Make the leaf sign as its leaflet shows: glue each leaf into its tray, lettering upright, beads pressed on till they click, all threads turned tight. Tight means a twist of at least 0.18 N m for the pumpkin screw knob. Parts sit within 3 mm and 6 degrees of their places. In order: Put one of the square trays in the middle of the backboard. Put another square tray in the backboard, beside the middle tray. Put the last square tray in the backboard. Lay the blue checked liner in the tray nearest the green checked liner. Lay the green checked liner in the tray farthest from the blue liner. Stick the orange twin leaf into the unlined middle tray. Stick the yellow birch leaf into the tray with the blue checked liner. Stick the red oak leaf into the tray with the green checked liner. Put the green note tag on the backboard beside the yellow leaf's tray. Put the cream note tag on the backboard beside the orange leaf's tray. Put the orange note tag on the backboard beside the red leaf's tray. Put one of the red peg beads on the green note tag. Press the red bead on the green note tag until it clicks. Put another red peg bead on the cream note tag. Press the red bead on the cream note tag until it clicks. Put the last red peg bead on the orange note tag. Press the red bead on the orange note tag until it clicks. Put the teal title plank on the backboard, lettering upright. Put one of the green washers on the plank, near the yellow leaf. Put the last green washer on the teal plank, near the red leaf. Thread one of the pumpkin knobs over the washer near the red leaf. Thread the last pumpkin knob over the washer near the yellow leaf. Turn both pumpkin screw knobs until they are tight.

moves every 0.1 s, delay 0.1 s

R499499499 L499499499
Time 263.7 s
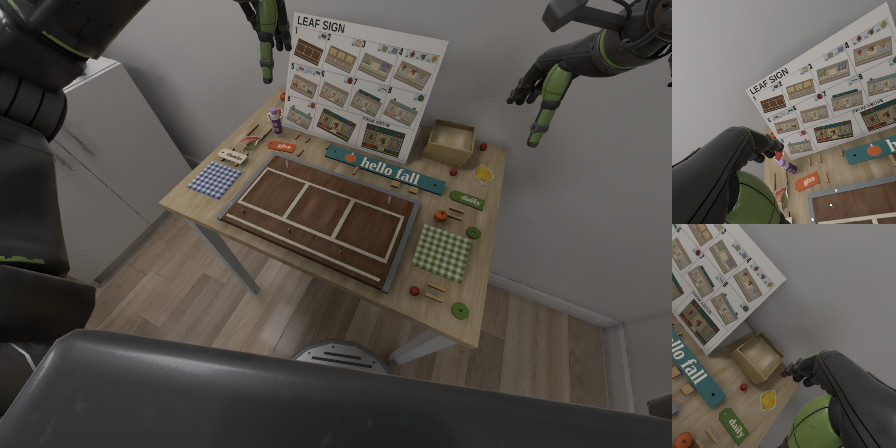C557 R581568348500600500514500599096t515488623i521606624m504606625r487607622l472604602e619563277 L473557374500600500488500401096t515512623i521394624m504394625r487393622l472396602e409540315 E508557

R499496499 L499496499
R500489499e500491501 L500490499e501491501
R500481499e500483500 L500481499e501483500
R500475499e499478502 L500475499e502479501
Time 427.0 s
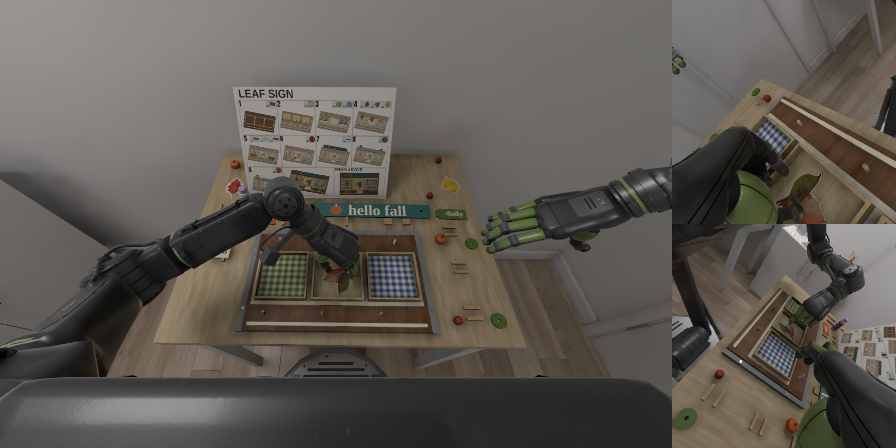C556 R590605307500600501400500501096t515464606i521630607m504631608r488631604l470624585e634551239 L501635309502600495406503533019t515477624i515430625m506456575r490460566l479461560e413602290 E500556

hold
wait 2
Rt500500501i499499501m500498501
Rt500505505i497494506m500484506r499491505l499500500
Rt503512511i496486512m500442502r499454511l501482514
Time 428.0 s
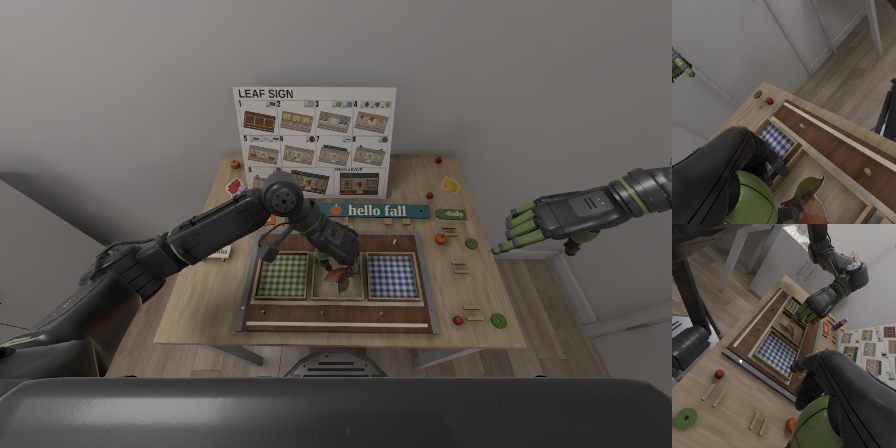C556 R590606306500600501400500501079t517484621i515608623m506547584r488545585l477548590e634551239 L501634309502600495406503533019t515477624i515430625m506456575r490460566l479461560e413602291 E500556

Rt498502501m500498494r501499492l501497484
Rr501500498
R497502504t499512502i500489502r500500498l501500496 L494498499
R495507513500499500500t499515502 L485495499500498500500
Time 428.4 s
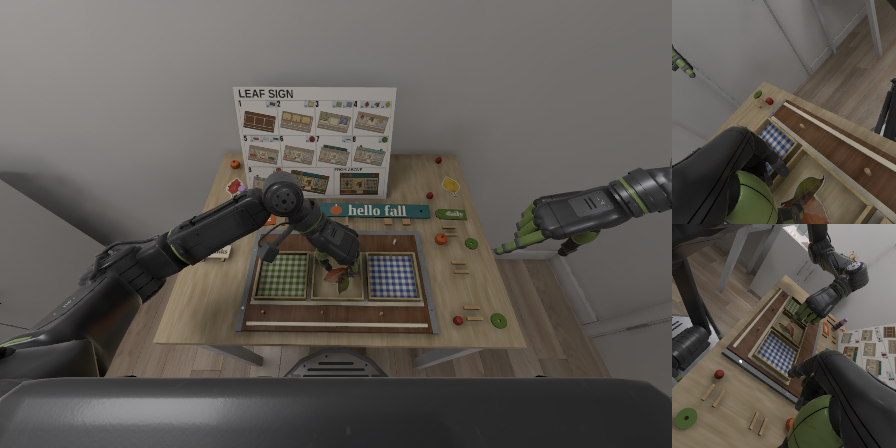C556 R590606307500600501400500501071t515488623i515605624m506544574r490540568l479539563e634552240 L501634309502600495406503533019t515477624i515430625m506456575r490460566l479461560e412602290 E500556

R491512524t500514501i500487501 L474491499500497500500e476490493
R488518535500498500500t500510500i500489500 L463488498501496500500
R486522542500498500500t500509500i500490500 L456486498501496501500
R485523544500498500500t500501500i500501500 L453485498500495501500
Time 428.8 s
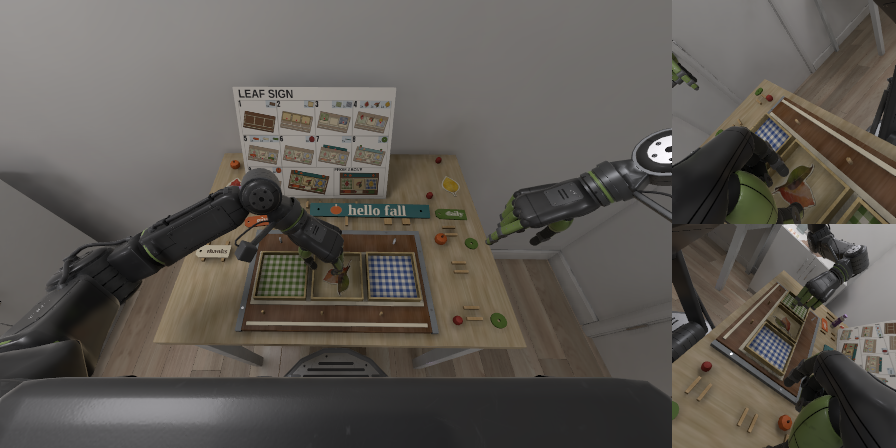C556 R586613319499600500400499499044t515506625i515587626m506544574r490540566l479539560e632556256 L488630309502600496404503528019t515477624i515430625m506456575r490460566l479461560e398596285 E500556

R485523544501497500500t500505500i500497500m500500499r500500498l500500499 L452484498500495500500
R485523544501497500500t500502500m501500500r500500499l501500500 L452484497500495500500
R485523544501498501500i500498499m500500501l500500501e476513546 L452484498500495501500
R486523544501498501500t500502500i500497500m500500501r500500501l500500501 L453485498500495501500
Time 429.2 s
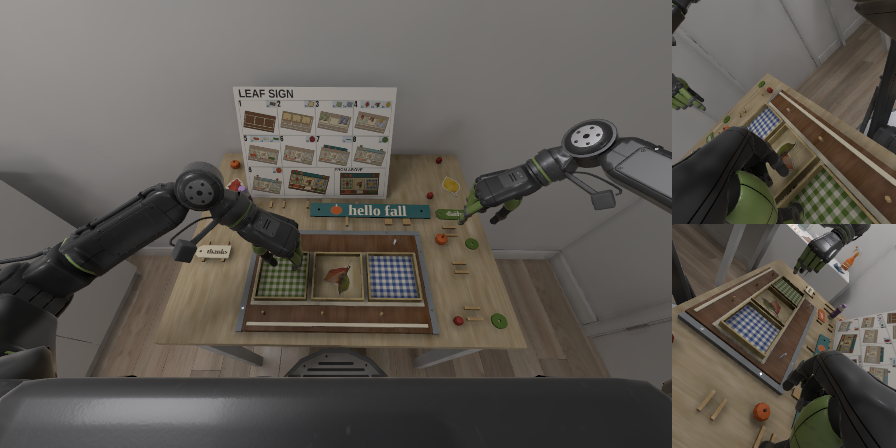C556 R580624339499600499400498495038t515510625i515583626m507544574r490540565l479539559e623563277 L467623308502600497402502520019t515477624i515430625m506456575r490460566l479461560e383587272 E500556

R486523544501498500500t500501500i500498500 L452485498501495501500
R486523543501498500500t500505499i500493500m500500498r500500499l500500498 L452485498501495501500
R489520534501498500500t500500499i500499500m500500499r500501500l501500500 L452485498500495500500
R493518521t500505499i500494499m500500499r500500499l501500499 L452485498500495500500
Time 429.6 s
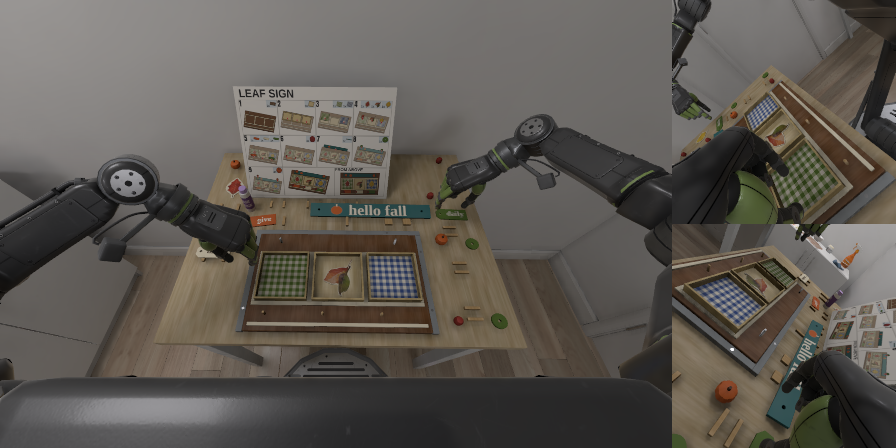C556 R574634358497600499400497492033t515514624i515579625m506544574r490540565l478539559e607570295 L446616307501600498401501512019t515477624i515430625m506456575r490460566l479461560e371573258 E500556

R498514509t500499500i500502500m500500501r500500501l500500501 L453484498500495501500
L454484498500495501500
L456485498500496501500
L458486498500496501500
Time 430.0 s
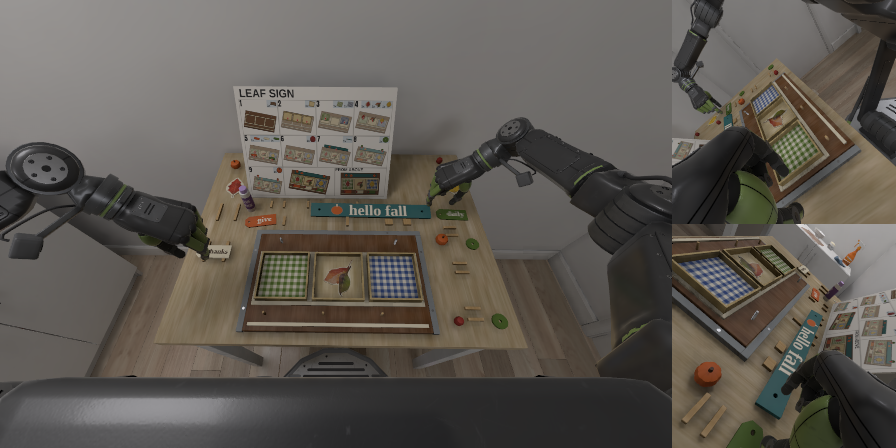C556 R573639363498600500400498491034t515513624i515580625m506544574r490540566l478539560e604572298 L423609307500600499400500504019t515477624i515430625m506456575r490460566l479461560e367557245 E500556

L466489499501496501500
L476492499500497500500
L486495498500499500500
R500499499
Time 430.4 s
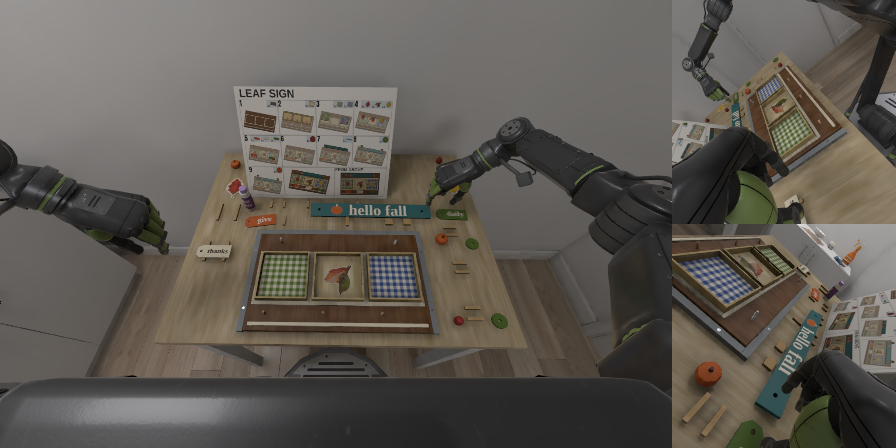C556 R574639363498600500400498491034t515513624i515580625m506544574r490540566l478539560e604572298 L412605307501600500400501500019t515477624i515430625m506456575r490460566l479461560e366548240 E500556

L500499499
hold
hold
hold
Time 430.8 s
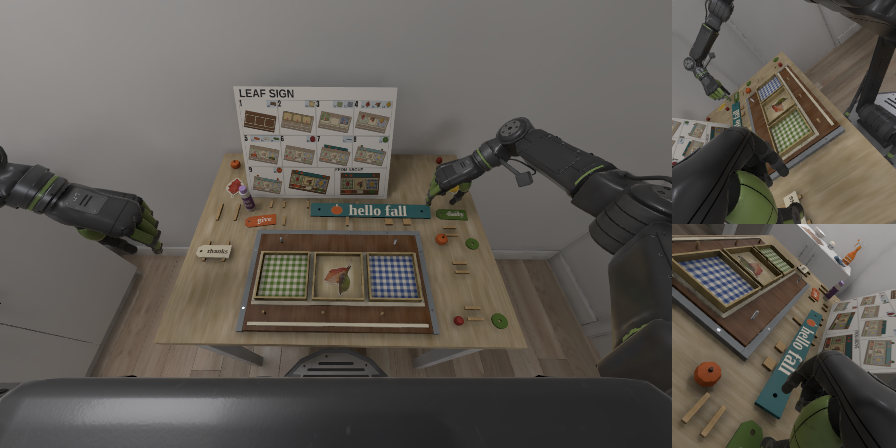C556 R573639363498600500400498491034t515513624i515580625m506544574r490540566l478539560e604572297 L411605307500600500400500500019t515477624i515430625m506456575r490460566l479461560e366548240 E500556

hold
R501499499 L502499498
hold
R501499500
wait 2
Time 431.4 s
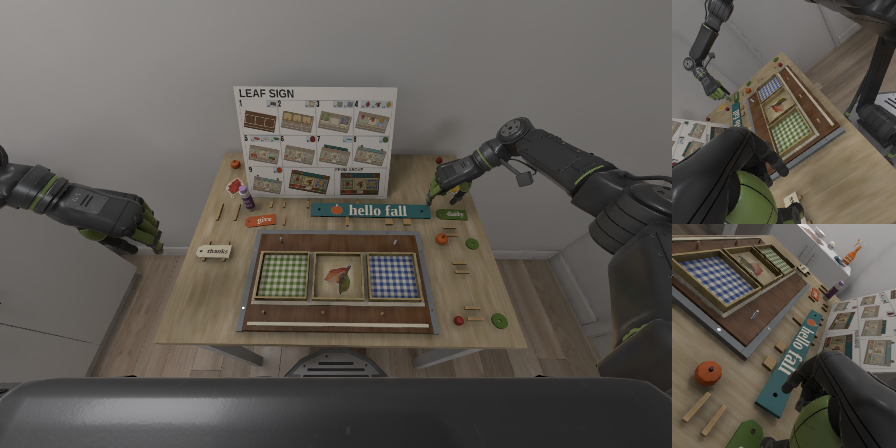C556 R574639363498600500400498491034t515513624i515580625m506544574r490540566l478539560e603572298 L412605307500600500400500500019t515477624i515430625m506456575r490460566l479461560e366548240 E500556

B501499500
B508495500
B520487500
B532478500
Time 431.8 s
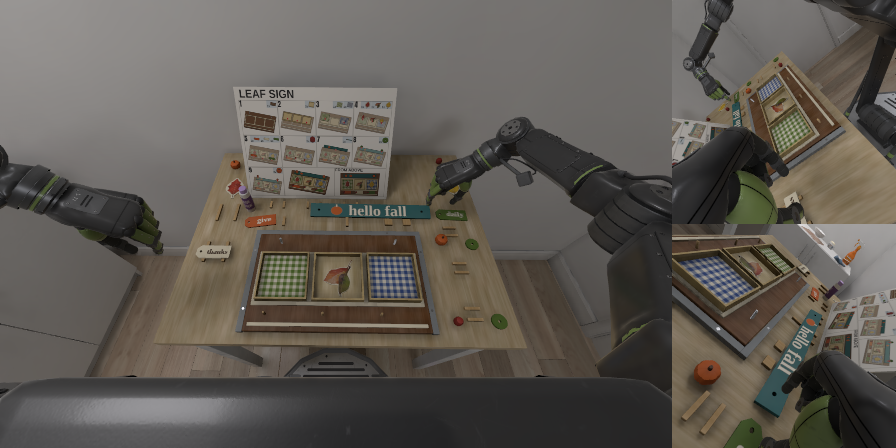C555 R574638364498600500400498491034t515513624i515580625m506544574r490540566l478539560e605572301 L412605307500600500400500500019t515477624i515430625m506456575r490460566l479461560e368548243 E500556

B540472500
B543471500
B541472500
B533477500
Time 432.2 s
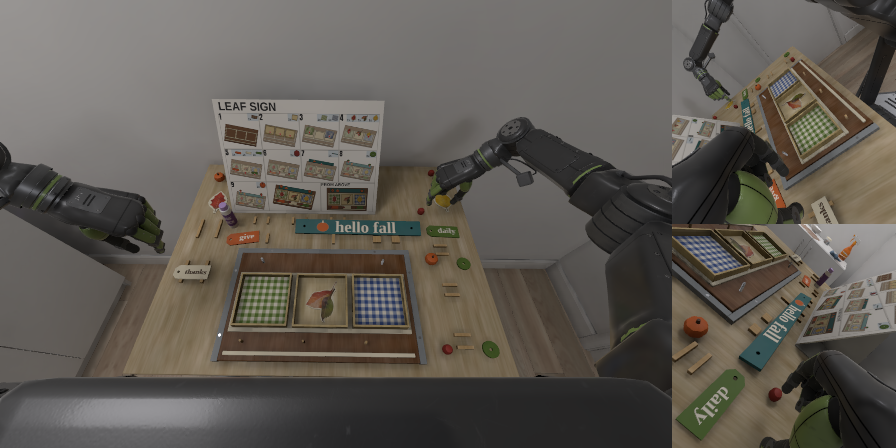C556 R574640363497600500400497491034t515513624i515580625m506544574r490540566l478539560e604572299 L412605307500600500400500500019t515477624i515430625m506456575r490460566l479461560e367548241 E500556

B521486500
hold
hold
hold
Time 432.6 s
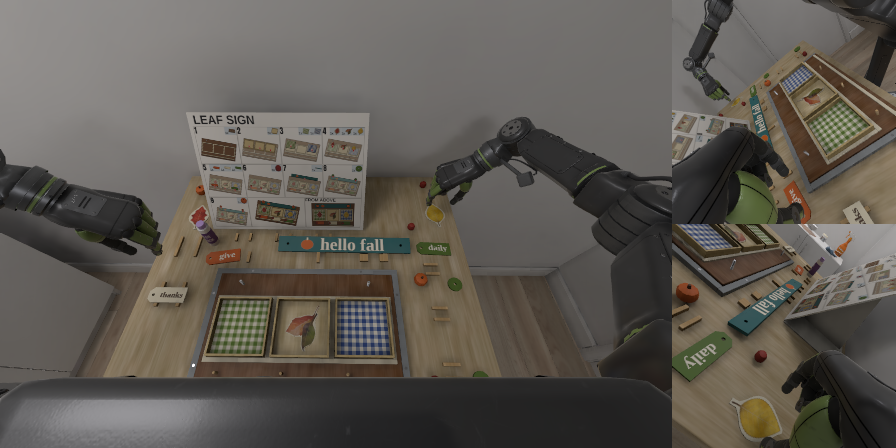C556 R573639362498600500400498491034t515513624i515580625m506544574r490540566l478539560e604572296 L411605306500600500400500500019t515477624i515430625m506456575r490460566l479461560e366546238 E500556

hold
hold
hold
hold
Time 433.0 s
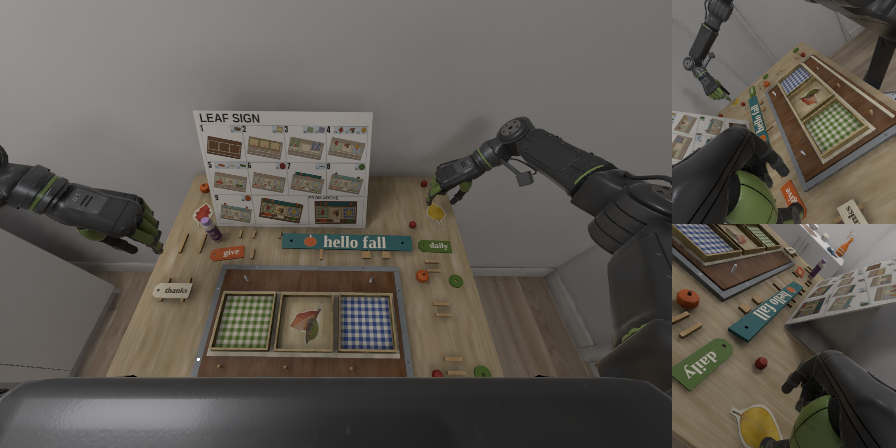C556 R574639363498600500400498491034t515513624i515580625m506544574r490540566l478539560e603572298 L412605307500600500400500500019t515477624i515430625m506456575r490460566l479461560e366548240 E500556

hold
hold
hold
R500507499
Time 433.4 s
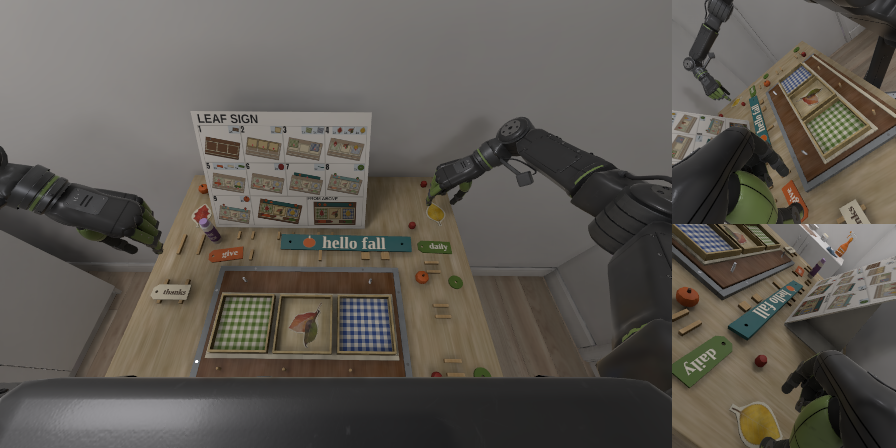C556 R574639363498600500400498491034t515513624i515580625m506544574r490540566l478539560e604572298 L412605307500600500400500500019t515477624i515430625m506456575r490460566l479461560e366548240 E500556

R501516499
R501520498
R501520497
R500516497
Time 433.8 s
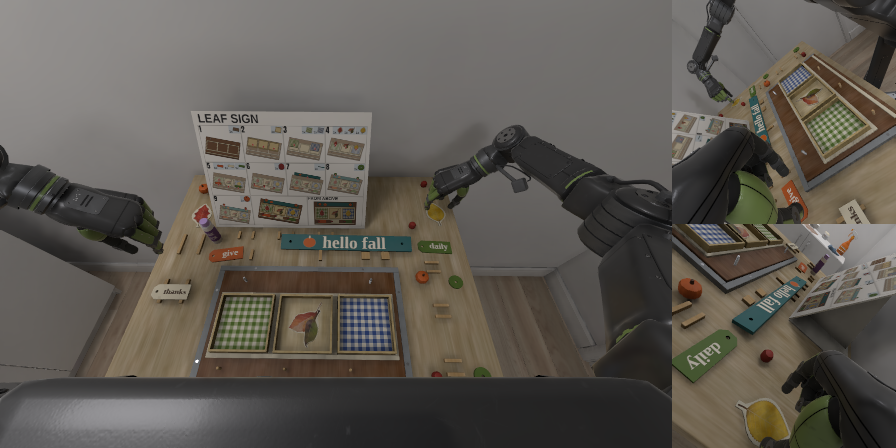C556 R574646362498600500400498491034t515513624i515580625m506544574r490540566l478539560e601576298 L412605307500600500400500500019t515477624i515430625m506456575r490460566l479461560e366548240 E500556

R501511498
R501505499
R500501499
hold
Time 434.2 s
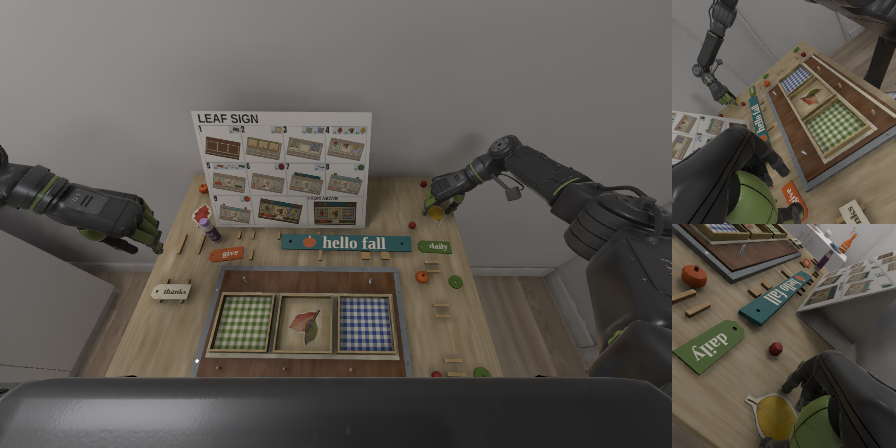C556 R574650362498600500400498491034t515513624i515580625m506544574r490540566l478539560e599578299 L412605307500600500400500500019t515477624i515430625m506456575r490460566l479461560e366548240 E500556

hold
Rt500506500i500495500
hold
Rt499501500i500495500
Ri500495500
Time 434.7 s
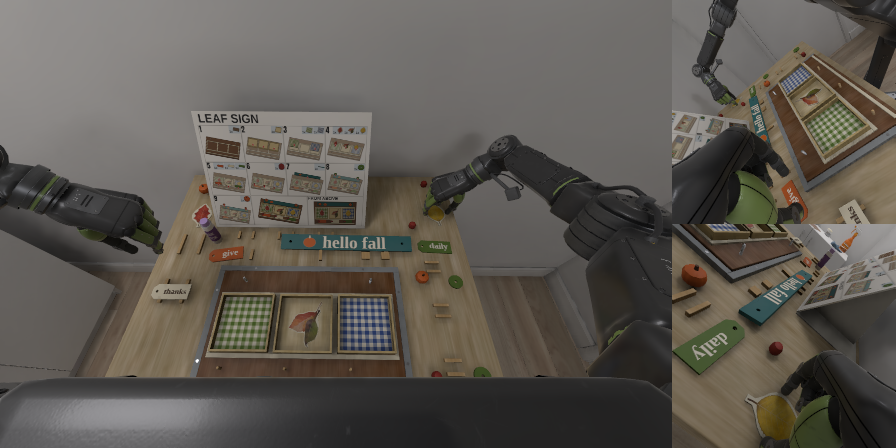C556 R574650363498600500400498491031t516514624i515576626m506544574r490540566l478539560e599578299 L412605307500600500400500500019t515477624i515430625m506456575r490460566l479461560e366548240 E500556

Ri500495500
Ri500494500
Ri500494500
Ri500494500
Ri500493499
Rt500502500i500497499
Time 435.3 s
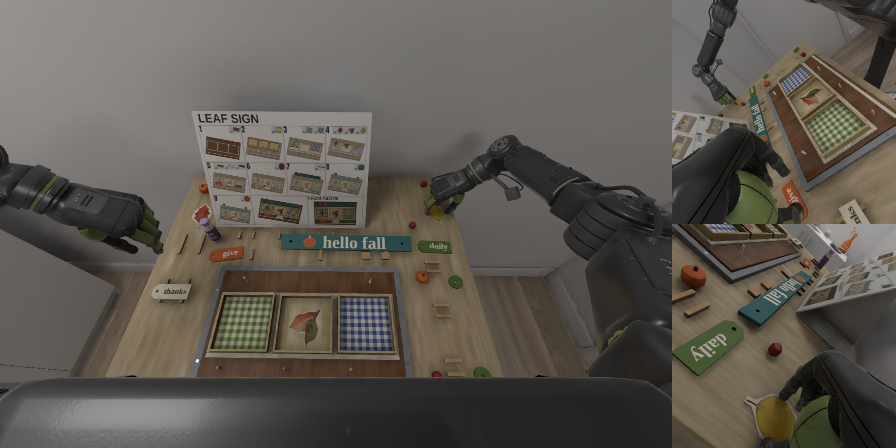C556 R574650363498600500400498491029t515513624i515570626m506544574r490540566l478539560e599578299 L412605307500600500400500500019t515477624i515430625m506456575r490460566l479461560e366548240 E500556

Rt500507500i501493499m500500499r500500499l501500499
Rt500510499i501491498m500500497r500500497l501500497
hold
Rm500500497r500500497l501500497
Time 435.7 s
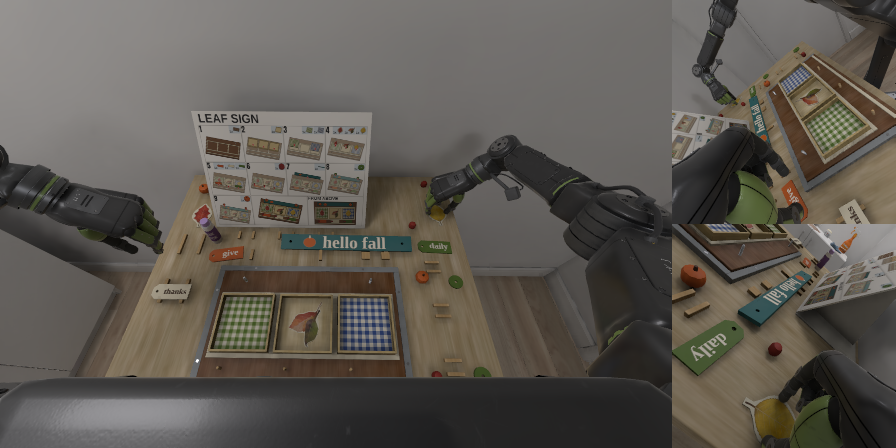C556 R574650363498600500400498491026t515515624i515568626m506544572r490540564l479539557e599578299 L412605307500600500400500500019t515477624i515430625m506456575r490460566l479461560e366548240 E500556

Rm500500497r500500497l501500497
Rm500500497r500500497
Rm500500497r500500497l500500498
hold
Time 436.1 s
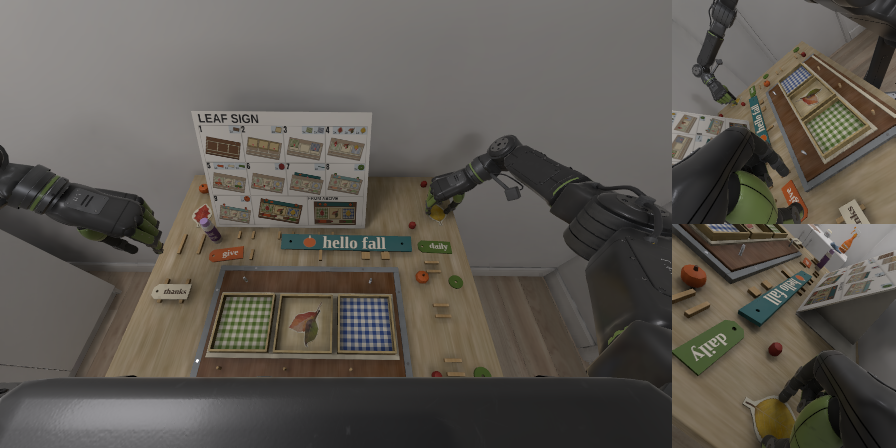C556 R574650363498600500400498491026t515515624i515568625m507544568r490540560l479539554e599578299 L412605307500600500400500500019t515477624i515430625m506456575r490460566l479461560e366548240 E500556

Rm500500497r500501498l500501498
R501498499
R501494499
R501485499m500501498r500501498l500501499
R501474499
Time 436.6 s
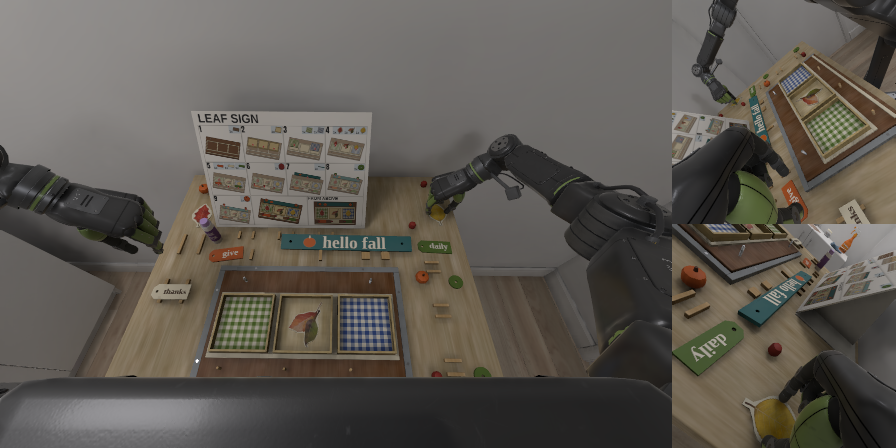C556 R574648362498600500400498491026t515515624i515568625m507544565r490541558l479540553e601576298 L412605307500600500400500500019t515477624i515430625m506456575r490460566l479461560e366548240 E500556

R501475498
R500486498r499502499
R500495499
hold
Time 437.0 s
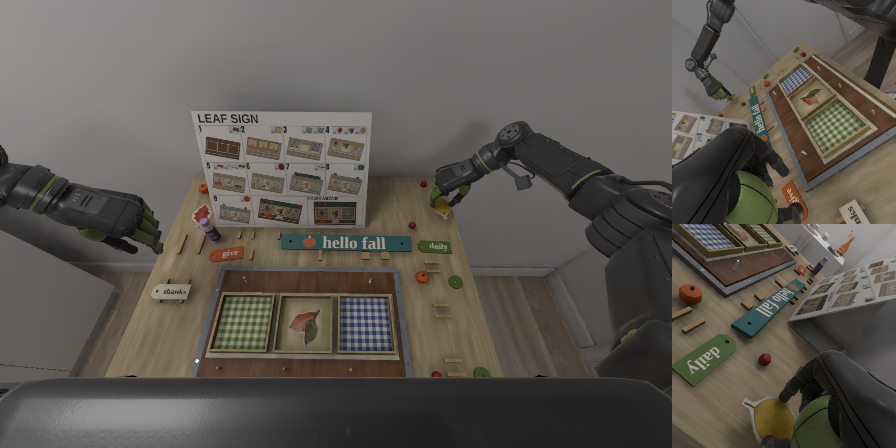C556 R574641362498600500400498491026t515515624i515568625m507545564r490542557l478541552e604573297 L412605307500600500400500500019t515477624i515430625m506456575r490460566l479461560e366548240 E500556

hold
hold
hold
B498503500
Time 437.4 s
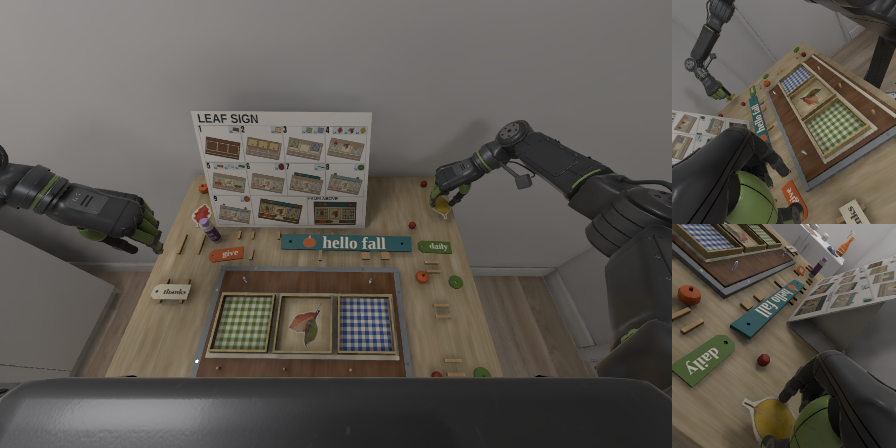C556 R574640362498600500400498491026t515515624i515568625m507545564r490543556l478541552e603573297 L412605307500600500400500500019t515477624i515430625m506456575r490460566l479461560e366548240 E500556

B492512500
B484523500
B477534500
B472543500
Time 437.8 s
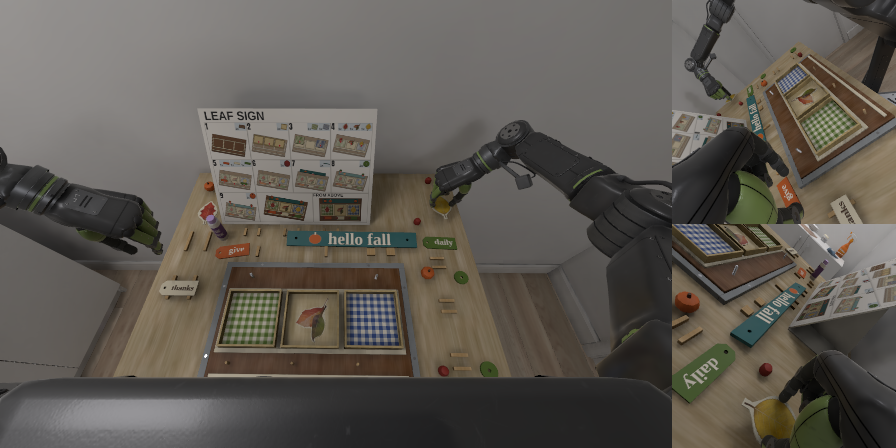C556 R573641361497600500400497491026t515515624i515568625m507545564r490543556l478541552e602573295 L411605306500600500400500500019t515477624i515430625m506456575r490460566l479461560e364547238 E500556

B468547500
B467548500
B470545500
B474539500
